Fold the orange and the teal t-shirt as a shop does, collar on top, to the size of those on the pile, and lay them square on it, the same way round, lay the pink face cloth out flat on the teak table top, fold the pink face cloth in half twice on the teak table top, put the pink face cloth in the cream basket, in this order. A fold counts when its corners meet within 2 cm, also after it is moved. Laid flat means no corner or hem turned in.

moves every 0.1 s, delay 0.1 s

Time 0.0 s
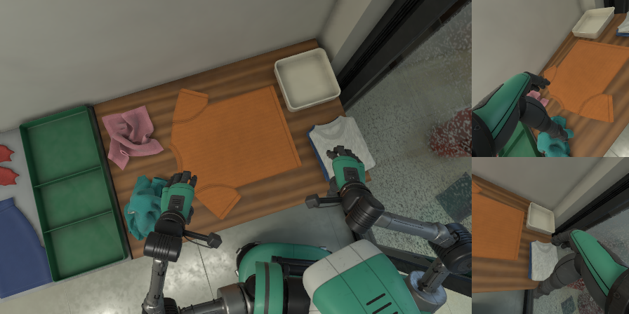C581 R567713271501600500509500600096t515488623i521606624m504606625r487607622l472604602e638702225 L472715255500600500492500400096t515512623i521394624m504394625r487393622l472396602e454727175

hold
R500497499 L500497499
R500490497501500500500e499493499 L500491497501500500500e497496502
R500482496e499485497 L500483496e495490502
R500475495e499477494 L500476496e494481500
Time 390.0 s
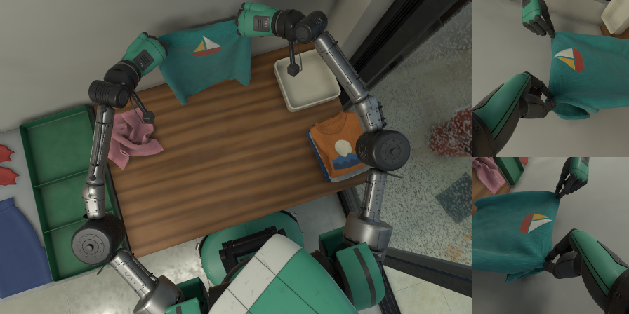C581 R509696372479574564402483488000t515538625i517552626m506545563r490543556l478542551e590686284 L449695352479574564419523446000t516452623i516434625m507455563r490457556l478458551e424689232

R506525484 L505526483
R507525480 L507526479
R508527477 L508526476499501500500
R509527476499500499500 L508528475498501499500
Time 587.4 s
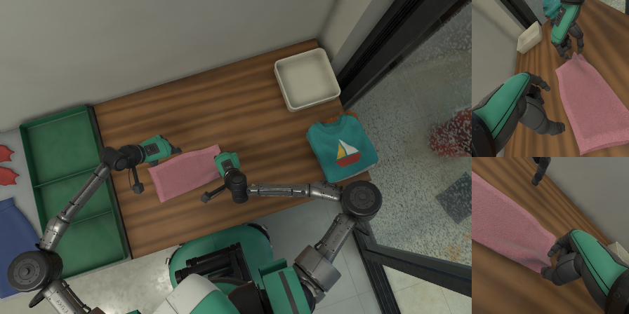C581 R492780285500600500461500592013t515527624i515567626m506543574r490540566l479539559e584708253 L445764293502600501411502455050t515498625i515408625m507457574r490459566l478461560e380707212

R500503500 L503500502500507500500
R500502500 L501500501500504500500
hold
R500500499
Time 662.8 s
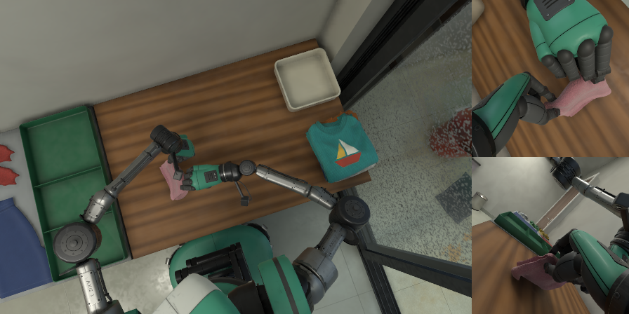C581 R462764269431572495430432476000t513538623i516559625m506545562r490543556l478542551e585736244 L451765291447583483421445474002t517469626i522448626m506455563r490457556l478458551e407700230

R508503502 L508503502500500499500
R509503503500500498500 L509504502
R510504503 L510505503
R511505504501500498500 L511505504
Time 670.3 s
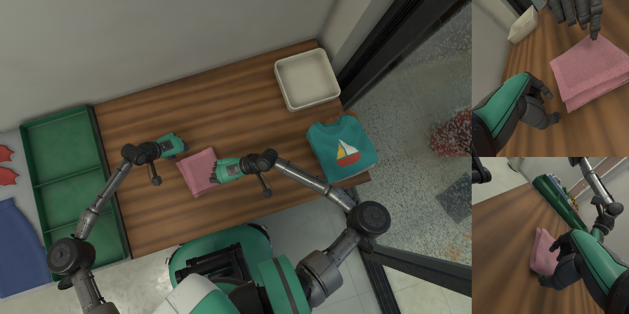C581 R490778278471595508408475469034t515513624i515580625m506543575r490540566l479539560e594724240 L451786300501600500413501451018t515477625i515430626m506457575r490459566l479461560e390729216

hold
hold
hold
L502499498
L503499497
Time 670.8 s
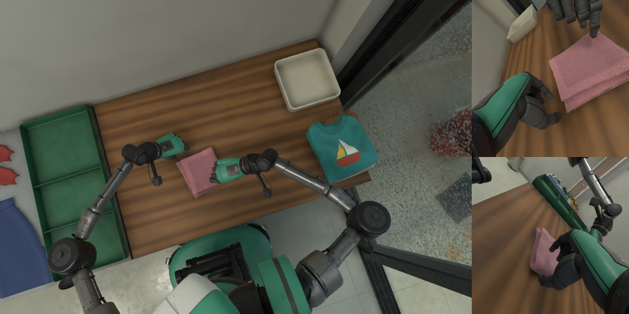C581 R490778278471595508408475469034t515513624i515580625m506543575r490540566l479539560e594724240 L451787300501600500413501451018t515477625i515430626m506457575r490459566l479461560e390730217

L504499496
L505499496
L505499496
L505499495
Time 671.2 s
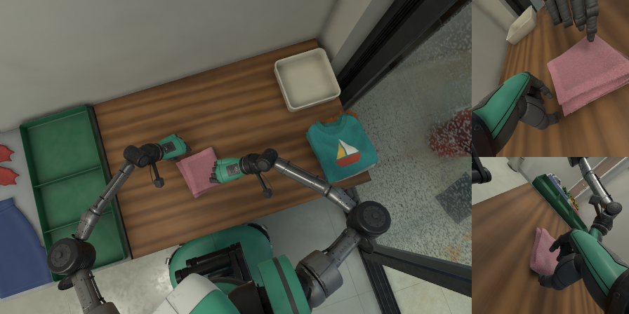C581 R490778278471595508408475469034t515513624i515580625m506543575r490540566l479539560e594724240 L453786299501600500413501451018t515477625i515430626m506457575r490459566l479461560e390730216

L504500494
L503500494
L503500494
L503499495
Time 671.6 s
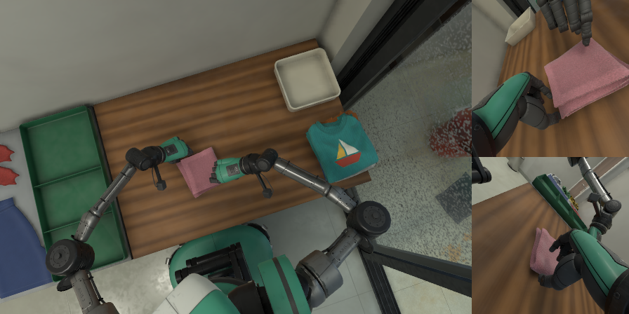C581 R490778278471595508408475469034t515513624i515580625m506543575r490540566l479539560e594724240 L454786297501600501413501451018t515477625i515430626m506457575r490459566l479461560e389730215

L503500495
L502500496
L501500497
L501499497
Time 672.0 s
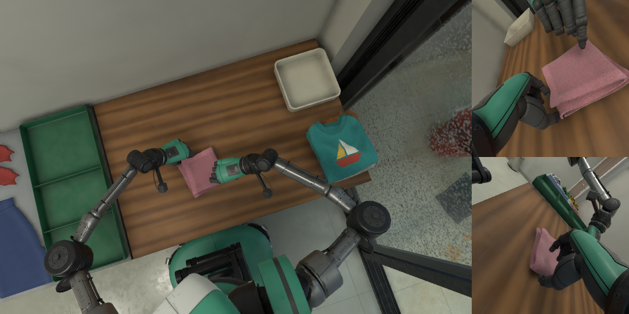C581 R490778278471595508408475469034t515513624i515580625m506543575r490540566l479539560e594724240 L455786295501600501413501451018t515477625i515430626m506457575r490459566l479461560e388730215

hold
hold
L500500500
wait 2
L499500501
hold
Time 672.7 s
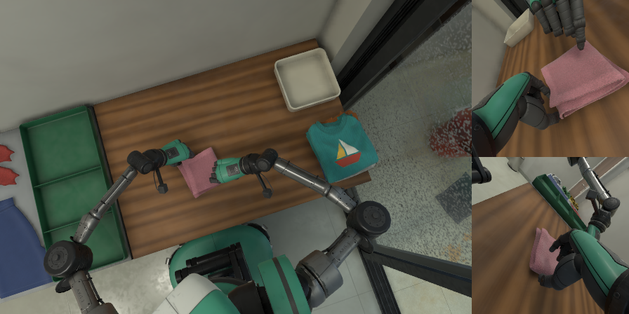C581 R490778278471595508408475469034t515513624i515580625m506543575r490540566l479539560e594724240 L456786294501600500413501451018t515477625i515430626m506457575r490459566l479461560e388730214

L498499502
L498499503
L498499504
L498499505
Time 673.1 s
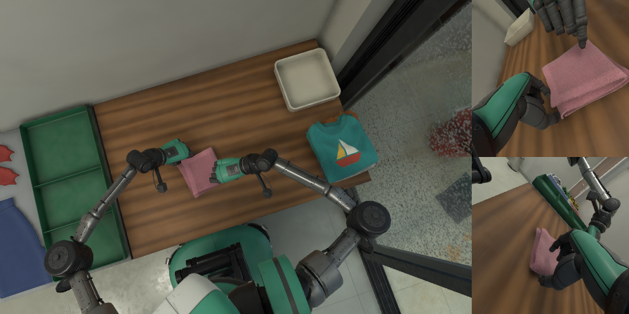C581 R490778278471595508408475469034t515513624i515580625m506543575r490540566l479539560e594724240 L455786295501600500413501451018t515477625i515430626m506457575r490459566l479461560e388730215

L498499506
L498498506
L498496507
L498493509
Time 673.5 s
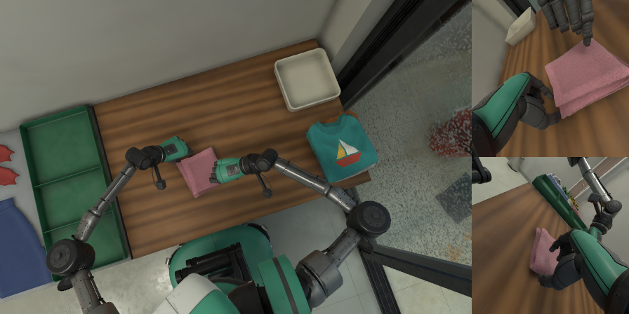C581 R490778278471595508408475469034t515513624i515580625m506543575r490540566l479539560e594724240 L454786297501600500413501451018t515477625i515430626m506457575r490459566l479461560e389730216

L499491508500500499500
L501490506500500498500
L503489503500499494500
L506488500499498490500
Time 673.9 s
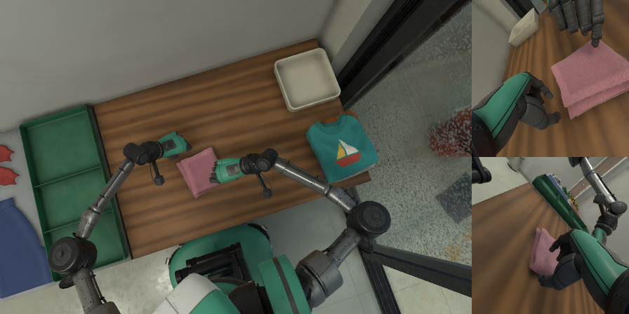C581 R490778278471595508408475469034t515513624i515580625m506543575r490540566l479539560e594724240 L454783300502600500413502451018t515477625i515430626m506457575r490459566l479461560e391729217

L507489498499498488500
L509490497499498488500e497505495
L508494497499499489500e497506495
L507497496499499490500e498507495
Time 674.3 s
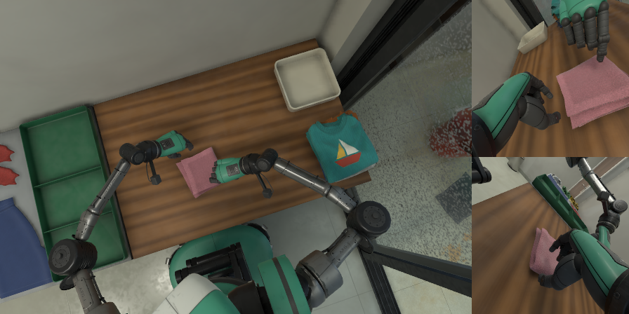C581 R490778278471595508408475469034t515513624i515580625m506543575r490540566l479539560e594724240 L457779300517599499415514449018t515477625i515430626m506457575r490459566l479461560e390731216

L506501496499499492500
L506500495500498493500
L506502495500499494500
L505502495500499494500
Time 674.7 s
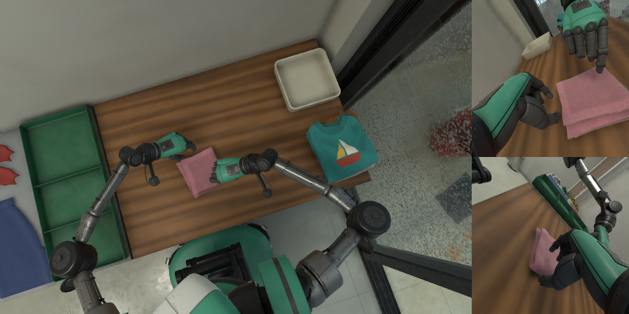C581 R490778278471595508408475469034t515513624i515580625m506543575r490540566l479539560e594724240 L460778298528596499418523447018t515477625i515430626m506457575r490459566l479461560e389734213

L504502496499499495500
L503503496499499496500
L502501497
hold
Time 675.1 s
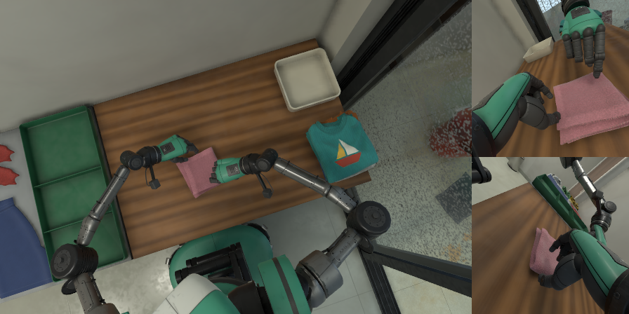C581 R490778278471595508408475469034t515513624i515580625m506543575r490540566l479539560e594724240 L462779297535594498421529446018t515477625i515430626m506457575r490459566l479461560e388737212

hold
L500500500
hold
L501501500
L502502500
L502503499
